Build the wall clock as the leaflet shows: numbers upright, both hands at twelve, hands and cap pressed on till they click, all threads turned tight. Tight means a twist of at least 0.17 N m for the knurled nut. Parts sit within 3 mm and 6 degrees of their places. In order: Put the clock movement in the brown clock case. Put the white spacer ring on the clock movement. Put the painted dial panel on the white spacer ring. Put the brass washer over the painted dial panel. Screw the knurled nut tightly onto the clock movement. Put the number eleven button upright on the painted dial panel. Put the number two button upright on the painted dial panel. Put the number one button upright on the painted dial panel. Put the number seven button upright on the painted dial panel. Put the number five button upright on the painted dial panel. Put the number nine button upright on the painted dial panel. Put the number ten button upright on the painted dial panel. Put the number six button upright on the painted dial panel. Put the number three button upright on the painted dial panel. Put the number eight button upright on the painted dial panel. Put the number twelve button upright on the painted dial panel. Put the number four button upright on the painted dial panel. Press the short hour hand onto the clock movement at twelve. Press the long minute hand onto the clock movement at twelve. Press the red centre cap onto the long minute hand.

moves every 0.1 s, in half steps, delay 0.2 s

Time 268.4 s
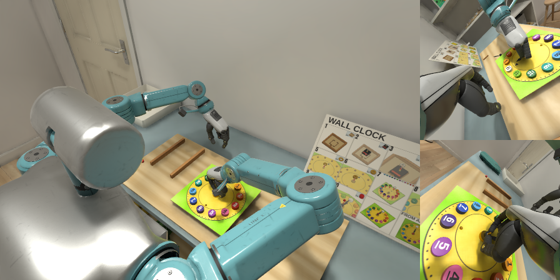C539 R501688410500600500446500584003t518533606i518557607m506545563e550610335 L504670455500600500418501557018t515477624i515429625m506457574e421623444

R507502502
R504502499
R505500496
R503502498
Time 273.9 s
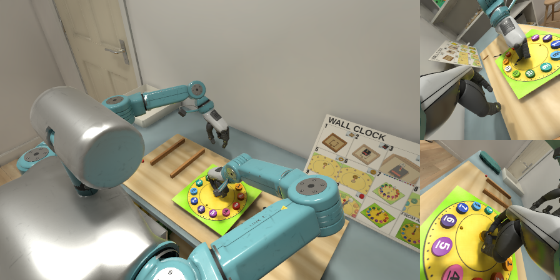C539 R502688409500600500446500584002t517534606i518558607m506545563e551611334 L504670455501600500418501557018t515477624i515429625m506457574e421623444

R502506496
R502506493
R502506493
R499502493
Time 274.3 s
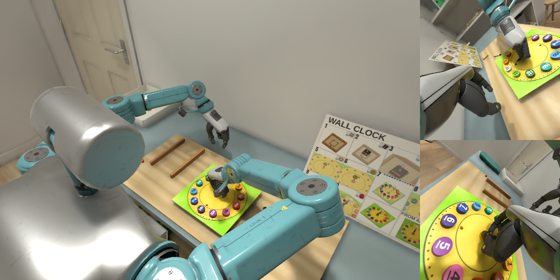C539 R502688409500600500446500584002t517534606i518558607m506545563e551611334 L504670455500600500418501557018t515477624i515429625m506457574e421623444

R500504497
R502506499t502506497i502491496
R502508499
hold
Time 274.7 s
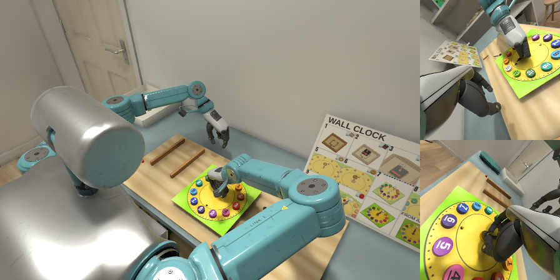C539 R502688409500600500446500584002t517534606i518558608m506545563e551611334 L504670455500600500418501557018t515477624i515429625m506457574e421623444

R500510500
R499508498
R496506495
R495506494
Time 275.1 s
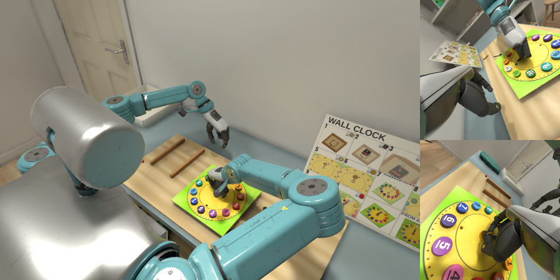C539 R502688409500600500446500584002t518534606i519558608m506545563e551611334 L504670455500600500418501557018t515477624i515429625m506457574e421623444

R496504495
R495502496
R497504500
R498506501
hold
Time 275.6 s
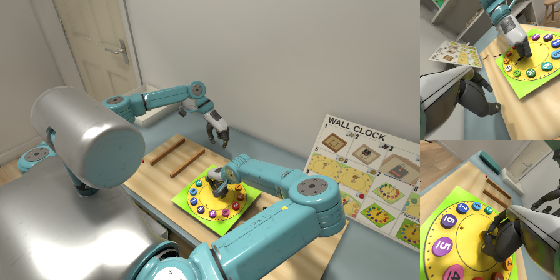C539 R501688409500600500446500584002t517534606i519558608m506545563e551611334 L504670455500600500418501557018t515477624i515429625m506457574e421623444

R499508498
hold
R497508500
R497506502
hold
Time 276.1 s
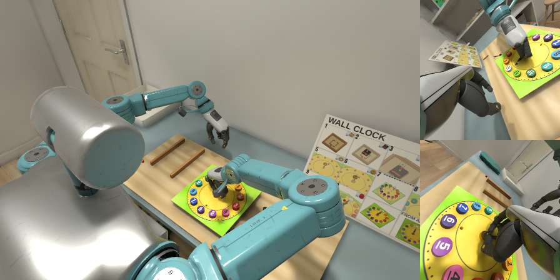C539 R501688409500600500446500584002t517534606i519558608m506545563e551611334 L504670455500600500418501557018t515477624i515429625m506457574e421623444

R497502502
R500502503
R501504502
R500506500
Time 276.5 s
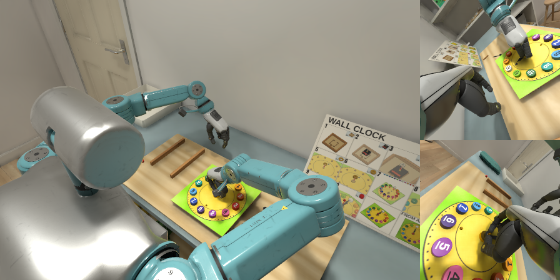C539 R501688409500600500446500584002t517534606i519558608m506545563e551611334 L504670455500600500418501557018t515477624i515429625m506457574e421623444

hold
R500508500
hold
R501506502
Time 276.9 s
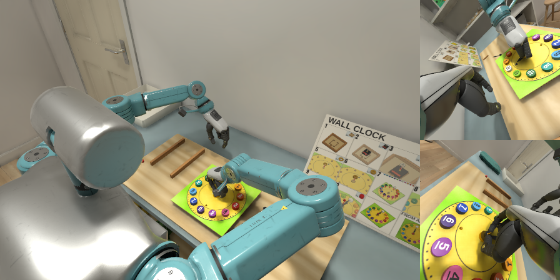C539 R501688409500600500446500584002t518534606i519558608m506545563e551611334 L504670455500600500418501557018t515477624i515429625m506457574e421623444

R504504502
R502504503
R505502504
R506502501
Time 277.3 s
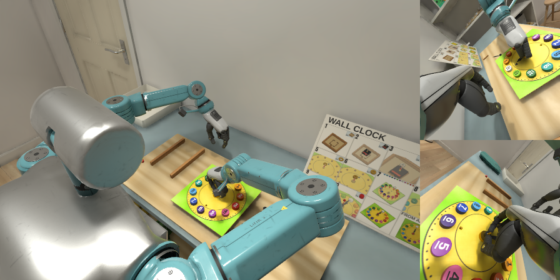C539 R501688409500600500446500584002t518534606i519558608m506545563e551611334 L504670455500600500418501557018t515477624i515429625m506457574e421623444

R506502501
R504500499
hold
R504504499
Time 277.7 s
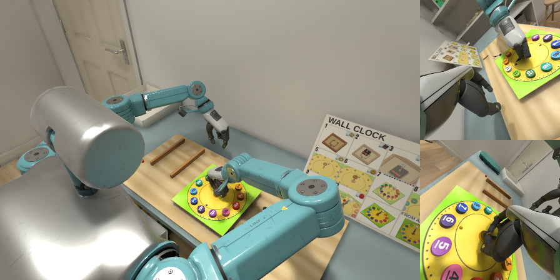C539 R502688410500600500446500584002t518534606i519558608m506545563e551611334 L504670455500600500418501557018t515477624i515429625m506457574e420623444

R504506499
R503508500
R500510500
hold
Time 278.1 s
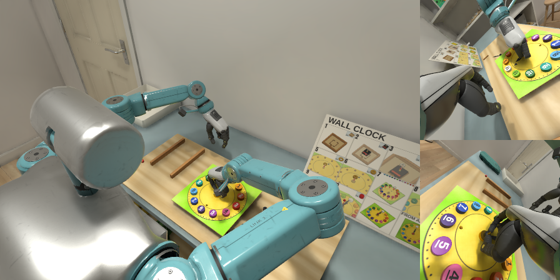C539 R502688409500600500446500584002t518534606i519558608m506545563e551612334 L504670455501600500418501557018t515477624i515429625m506457574e421623444

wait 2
R502508499
R504506495
hold
R504504495
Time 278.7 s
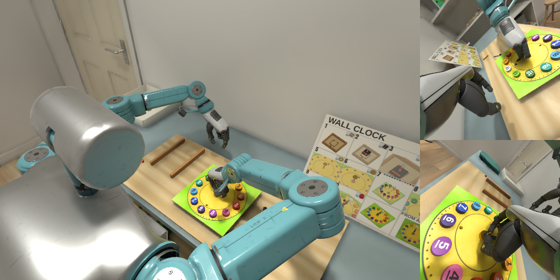C539 R502688409500600500446500584002t518534606i519558608m506545563e551612334 L504670455500600500418501557018t515477624i515429625m506457574e421623444

R504502495
R500504497
R500506497
R500508497
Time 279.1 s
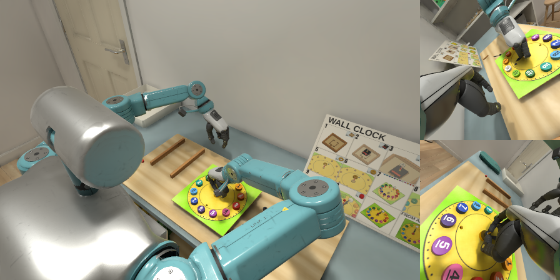C539 R502688409500600500446500584002t518534606i519558608m506545563e551612333 L504670455500600500418501557018t515477624i515429625m506457574e420623444

R499510498
hold
R501508494
R501506492
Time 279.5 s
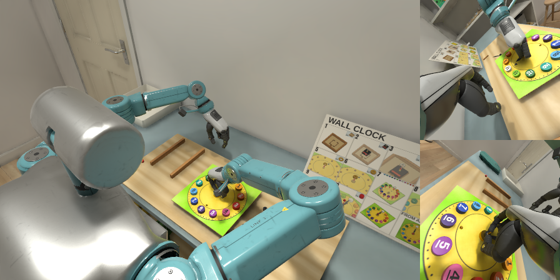C539 R502688409500600500446500584002t518534606i519558608m506545563e551612334 L504670455501600500418501557018t515477624i515429625m506457574e421623444

R500506490
R500504490
R499502493
R500506497
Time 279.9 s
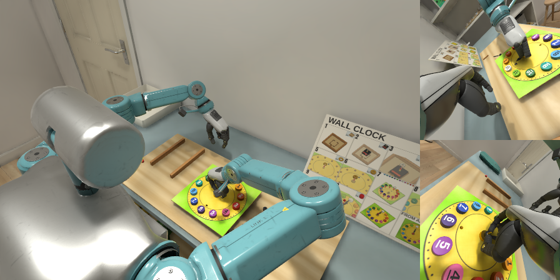C539 R502688409500600500446500584002t518534606i519558608m506545563e551612333 L504670455500600500418501557018t515477624i515429625m506457574e420623444

R500508500
hold
R500510497
hold
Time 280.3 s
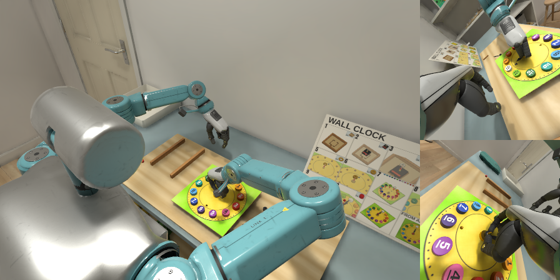C539 R502688409500600500446500584002t518534606i519558608m506545563e551612333 L504670455500600500418501557018t515477624i515429625m506457574e421623444

R498508494
R497506492
R498506491
R497502492
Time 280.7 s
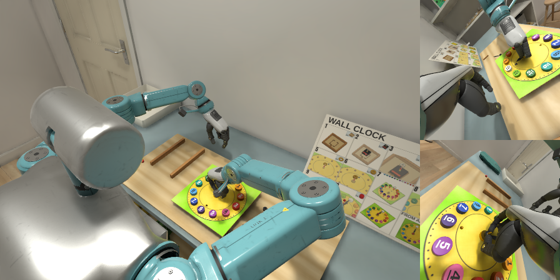C539 R502688409500600500446500584002t518534606i519558608m506545563e551612333 L504670455500600500418501557018t515477624i515429625m506457574e421623444

R496504498
R497506500
R499508498
R499510498
